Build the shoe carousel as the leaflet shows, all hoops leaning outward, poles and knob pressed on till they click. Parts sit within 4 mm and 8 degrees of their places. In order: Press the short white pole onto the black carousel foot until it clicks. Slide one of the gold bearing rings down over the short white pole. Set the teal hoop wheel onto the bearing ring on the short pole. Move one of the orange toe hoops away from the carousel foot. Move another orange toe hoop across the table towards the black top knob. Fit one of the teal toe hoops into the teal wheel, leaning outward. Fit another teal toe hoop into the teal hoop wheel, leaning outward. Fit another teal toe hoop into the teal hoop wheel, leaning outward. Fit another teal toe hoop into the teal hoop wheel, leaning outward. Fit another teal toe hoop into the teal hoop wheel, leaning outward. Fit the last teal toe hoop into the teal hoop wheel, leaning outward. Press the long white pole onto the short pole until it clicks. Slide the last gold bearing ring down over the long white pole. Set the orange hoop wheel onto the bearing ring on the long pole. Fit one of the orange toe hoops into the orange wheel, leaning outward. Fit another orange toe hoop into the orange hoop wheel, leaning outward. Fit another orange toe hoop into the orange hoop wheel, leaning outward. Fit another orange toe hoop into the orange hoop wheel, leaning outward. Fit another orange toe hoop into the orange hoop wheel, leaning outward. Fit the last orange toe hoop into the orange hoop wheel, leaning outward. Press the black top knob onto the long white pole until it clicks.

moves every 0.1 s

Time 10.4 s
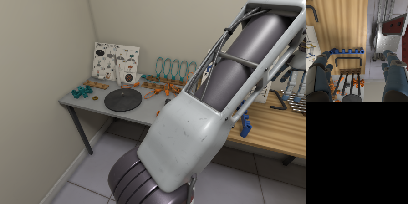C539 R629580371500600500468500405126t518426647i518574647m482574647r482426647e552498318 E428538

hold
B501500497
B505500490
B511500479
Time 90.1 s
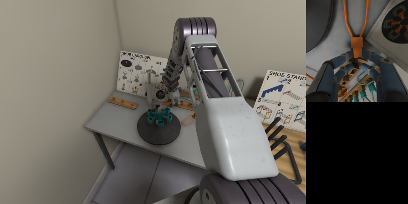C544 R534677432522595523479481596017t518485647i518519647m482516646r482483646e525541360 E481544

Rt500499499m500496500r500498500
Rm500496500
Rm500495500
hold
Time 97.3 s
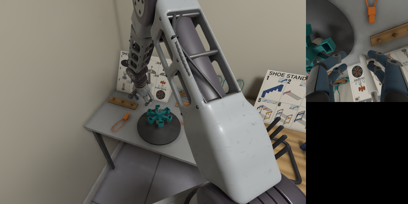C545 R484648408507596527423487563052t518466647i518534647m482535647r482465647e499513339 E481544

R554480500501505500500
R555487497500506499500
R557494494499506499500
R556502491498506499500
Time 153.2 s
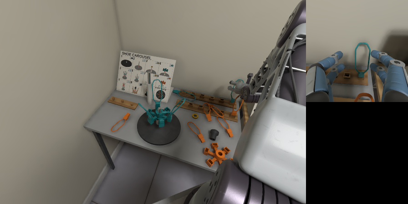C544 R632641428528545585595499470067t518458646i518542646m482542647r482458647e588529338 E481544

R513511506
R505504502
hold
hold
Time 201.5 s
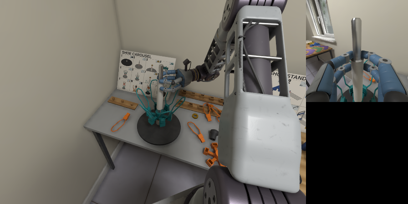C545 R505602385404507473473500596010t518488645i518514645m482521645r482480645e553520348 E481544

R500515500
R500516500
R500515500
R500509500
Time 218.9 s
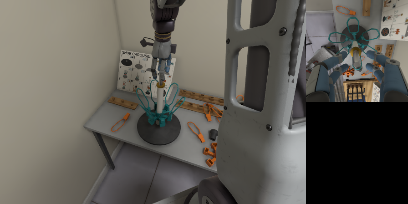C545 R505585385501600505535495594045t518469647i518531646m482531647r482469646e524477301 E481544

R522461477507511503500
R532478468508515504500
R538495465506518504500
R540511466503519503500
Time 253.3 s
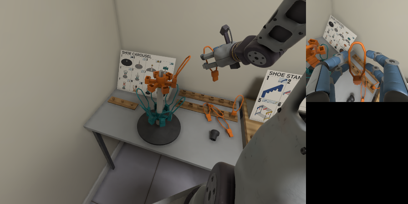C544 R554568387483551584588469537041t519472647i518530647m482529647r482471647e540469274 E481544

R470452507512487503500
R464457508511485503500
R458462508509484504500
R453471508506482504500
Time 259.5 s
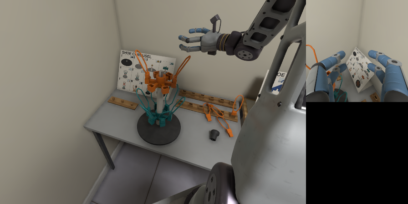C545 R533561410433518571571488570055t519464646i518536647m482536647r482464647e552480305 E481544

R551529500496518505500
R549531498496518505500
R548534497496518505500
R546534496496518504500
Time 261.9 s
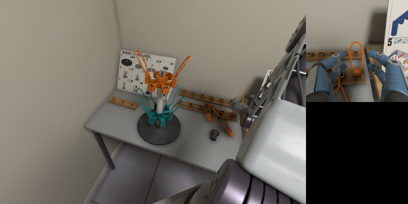C544 R624651398534542584593499463055t519464646i518536647m482536647r482464647e594531335 E481544

hold
hold
R503507509
R506514517
R507515519501500500500
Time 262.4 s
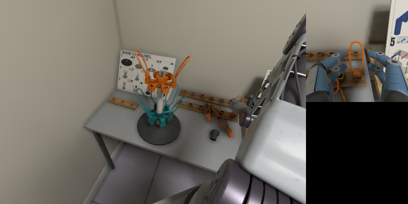C544 R625653400534542584593499463055t519464646i518536647m482536647r482464647e594534337 E481544

R506509515
R503504509
hold
hold
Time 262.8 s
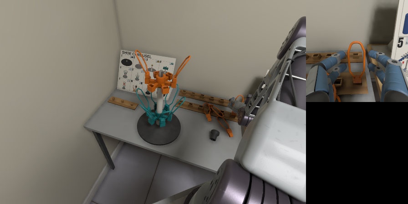C544 R627656406534541584593499463055t519464646i518536647m482536647r482465647e594537338 E481544

Rt500501500i500498500m500498500r500502500
Rt500505500i500495500m500495500r500505500
hold
Rt500505500i500495500m500495500r500505500
Rt500504500i500495500m500495500r500505500
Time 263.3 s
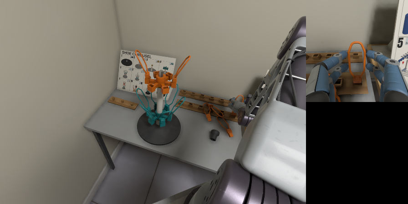C544 R627656406534541584593499463044t519470646i518530647m482530647r482470647e594537338 E481544

Rt500504500i500495500m500495500r500505500
Rt499500500i500499500m500499500r500501500
Rt500503500i500494499m500495499r500505499
Rt500503499
Ri500495499
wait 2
R500486501
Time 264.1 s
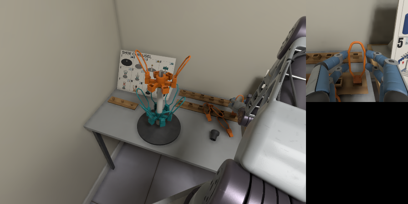C545 R627656406534541584593499463041t519471646i518529647m482529647r482471647e594537338 E481544

R499472501500501500500
R493458499500503499500
R484455496499505497500
R478450493499506495500
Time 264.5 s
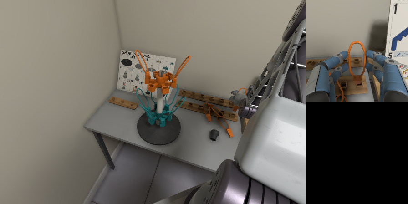C544 R623639405539541583591496459041t519471646i518529647m482529647r482471647e588523335 E481544

R474449493499506494500
R472448493500506494500
R471449493501506494500
R471449493502505494500
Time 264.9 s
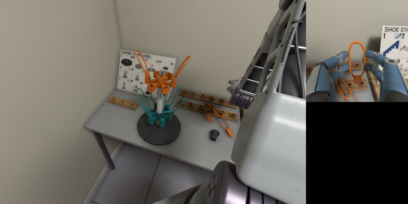C545 R612618402549537579587489451041t519471646i518529647m482529647r482471647e571505331 E481544

R471450494502505494500
R470450495503505495500
R469451495503505495500
R468451494504504496500
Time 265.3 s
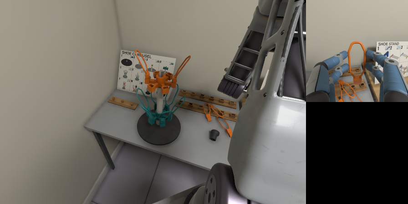C544 R600597399557530577582485445041t519471646i518529647m482529647r482471647e556491321 E481544

R467451495505504496500
R467451496506503496500
R466453497506503497500
R465454497506503498500
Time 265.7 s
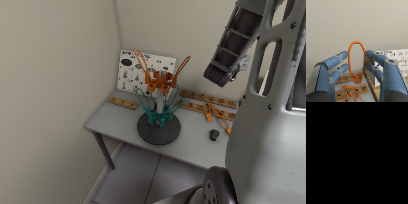C544 R586577398561521576579486440041t519471646i518529647m482529647r482471647e542480309 E481544

R463455497507503499500
R462456498507502501500
R460458499507502502500
R457460500507501503500
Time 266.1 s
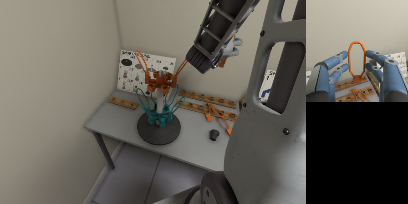C544 R570559397563515576577493437041t519471646i518529647m482529647r482471647e533474295 E481544

R454463501506500504500
R451467501505500505500
R448474502504500506500
R445485504501499506500
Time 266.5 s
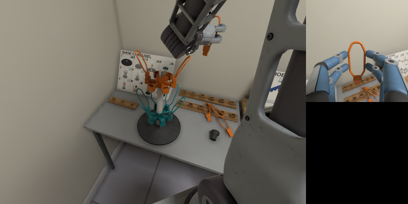C544 R549547398562515577577503437041t519471646i518529647m482529647r482471647e528471285 E481544

R444496505498499507500
R446511505495500507500
R449523505492501506500
R456534505490503505500
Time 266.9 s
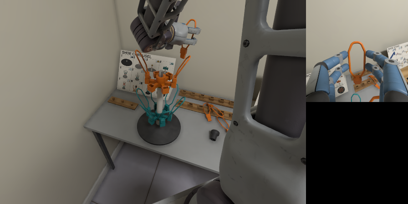C544 R527553400561526575576505436041t519471646i518529647m482529647r482471647e521472288 E481544

R463538504489504504500
R474535502490504503500
R483527500492504503500
R493516500495503502500
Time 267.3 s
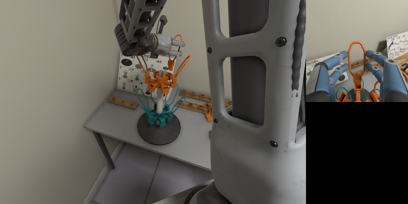C545 R518566400564538567572500431041t519471646i518529647m482529647r482471647e512477297 E481544

hold
hold
R500499500
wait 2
R500504499499501500500
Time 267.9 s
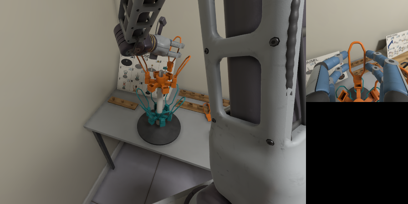C544 R517567400564539566572499430041t519471646i518529647m482529647r482471647e511478298 E481544

R500509498
R500511499499501500500
R500511499
R500514500
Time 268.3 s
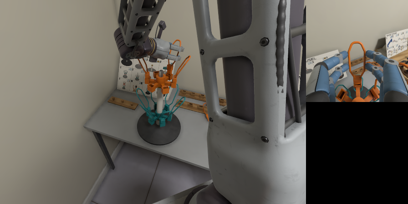C545 R517570400565540565571499429041t519471646i518529647m482529647r482471647e510479300 E481544

R500517500
R500512500
R500505500
hold
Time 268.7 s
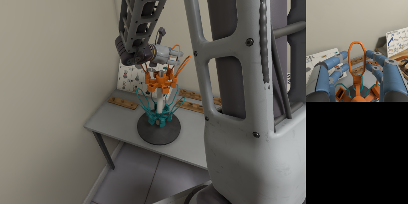C545 R517575400565540565571498429041t519471646i518529647m482529647r482471647e508481303 E481544

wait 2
Rt500502500i499496499m499496499r499504499
Rt500501500i500499500m500499500r500501500
Rt500499500i500501500m500501500r500499500
hold
Rt500499500i500501500m500501500r500499500
Rt500499500i500501500m500501500r500499500
Rt500497500i500503500m500503500r500497500
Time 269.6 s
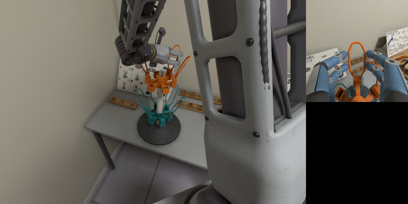C544 R517575400565540565571499429045t519469646i518530647m482530647r482469647e508481303 E481544

Rt500495500i500506500m500506500r500495500
Rm500505500
hold
hold
hold
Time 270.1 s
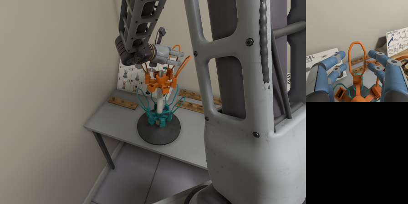C544 R517575400565540565571499429055t519465646i518536647m482536647r482465647e508481303 E481544

R490490497502499501500t500502500i500498500m500498500r500502500
R480479496503498503500t500505500i500494500m500494500r500506500
R473469508506495506500t500508500i500491500m500491500r500509500
R474467526509493508500t500505500i500494500m500495500r500505500
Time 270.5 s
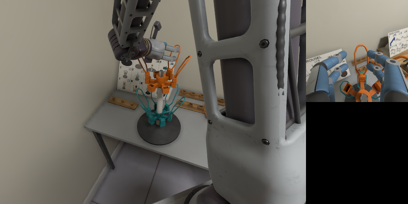C544 R512570399563540567572502431048t519468647i518533647m482532647r482468647e509478298 E481544

R477469539510491510500t500505500i500494500m500494500r500506500
R479474546509490511500t500505499i500492498m500492498r500508498
R483482551508488510500t500521493i500469488m500469488r500531488
R485490554506487510500t500501500i500499500m500499500r500501500
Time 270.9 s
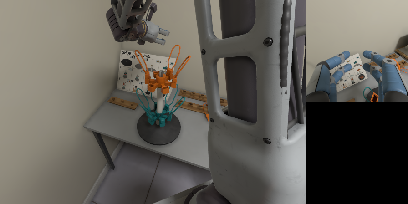C544 R502557418546537581579523444020t519480645i518517644m482517644r482484644e511479300 E481544

R488499556504486509500t500495502r500492503
R490504558502485508500
R494513557500484507500
R498519556498483507500
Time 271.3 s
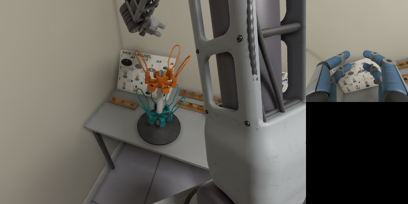C544 R497558442525539589585534461031t519476646i518523647m482523646r482477647e512484311 E481544

R503526553495482506500
R508531550493481505500
R515536544491482504500
R522541537488483503500
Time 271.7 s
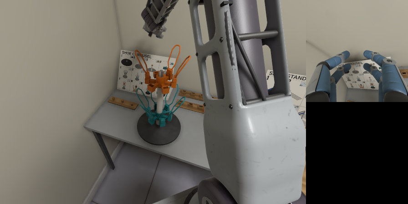C545 R499570462500548588590538479032t519475647i518524647m482524646r482476647e518493326 E481544

R529543528487485502500
R534544520486487501500
R538544513485489500500
R542544506484491499500
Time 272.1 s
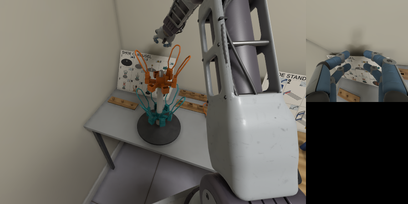C545 R512588470484564576592536489032t519475647i518524647m482524646r482476647e528504339 E481544

R543542500484493499500
R543541496484494499500
R543540492484495499500
R543539488484496499500
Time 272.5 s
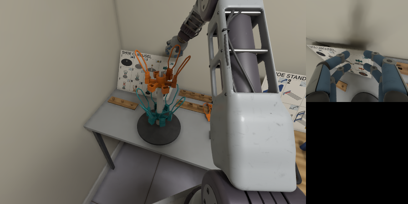C545 R529605468479579558594533490032t519475647i518524647m482524646r482476647e538514347 E481544

R541538484484497498500
R539539482484497498500
R535541479483498498500
R531542477482498498500
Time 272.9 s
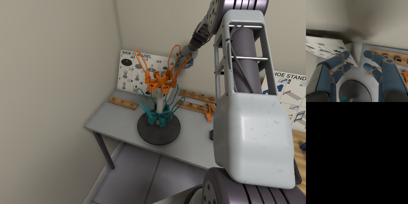C545 R545622460479590537595528486032t519475647i518524647m482524646r482476647e546524352 E481544

R527543474481498497500
R526543472481498497500
R524542470481498496500
R523541468481499496500
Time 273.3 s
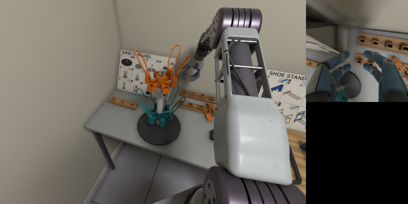C544 R556639448482598512596520483032t519475647i518524647m482524646r482476647e552537357 E481544

R520540467480499495500
R520538467480499494500
R518535468481499493500
R517532469481499493500
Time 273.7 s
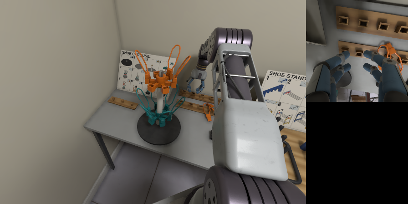C545 R565655433489598484598507480032t519475647i518524647m482524646r482476647e554550361 E481544

R514529470481499492500
R511527472482499490500
R509522475483498488500
R509519478484498487500
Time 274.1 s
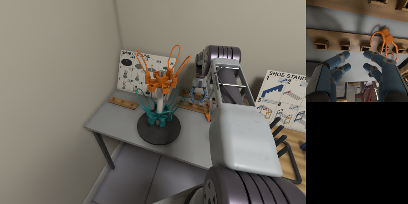C544 R570666421502592460598490482032t519475647i518524647m482524646r482476647e553565363 E481544

R508515480485499486500
R508511482486500485500
R508506485488500484500
R508501486490499483500
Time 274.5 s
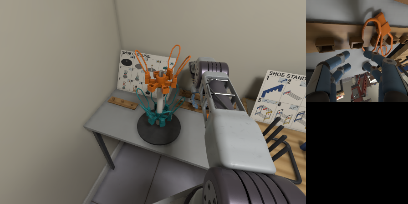C545 R574670413520580443593467486032t519475647i518524647m482524646r482476647e549580364 E481544

R509496487492499483500
R510495488494499484500
R507496493496499490500
hold
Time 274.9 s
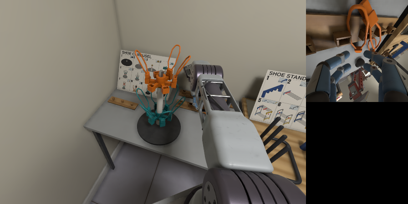C544 R578668409536569437585447491032t519475647i518524647m482524646r482476647e546582364 E481544

hold
hold
hold
R505507492
R509514484
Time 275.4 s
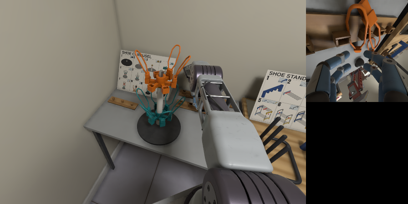C545 R578668408536568437585447492032t519475647i518524647m482524646r482476647e546582364 E481544

R512517480
R510517483
R508515486
R506511490
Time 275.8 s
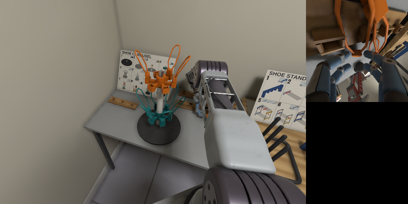C545 R583676400536568436585447492032t519475647i518524647m482524646r482476647e549578364 E481544

R504505495
hold
R500502499t500497501
Rt500499501i500498500m500499500r500502500
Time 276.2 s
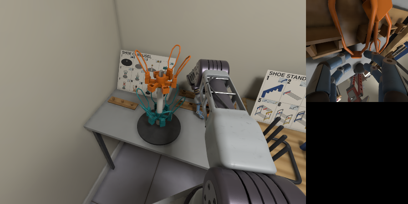C544 R584677399536568437585447492029t518478646i518524647m482524646r482476647e549577364 E481544

Rt500502501i500495500m500495500r500505500
Rt500502501r500505500
Rt500503501i500495500m500495500r500505500
Rt500498501i500499500m500495500r500505500
